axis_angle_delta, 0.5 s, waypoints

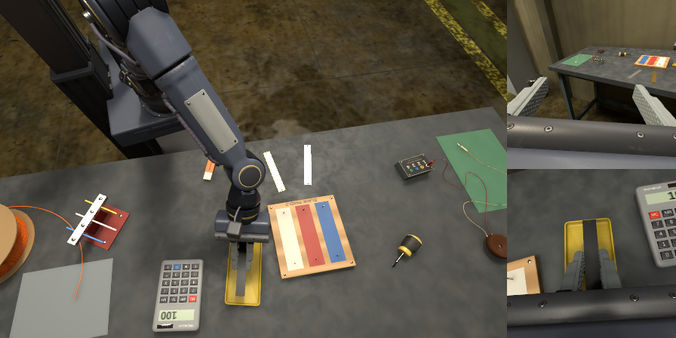R 129 -722 903, -27 -64 -72, -92 39 0, 19. L 392 36 1106, 40 -91 -7, -90 -38 -20, 110. Camera 138 -781 1494, 14 41 -90, 94 -34 -1

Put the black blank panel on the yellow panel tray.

right position: 0.0 0.0 -2.5; gripper: 0.0
left position: 0.0 0.0 0.0; rotation: -0.37 -0.86 0.36 0.1
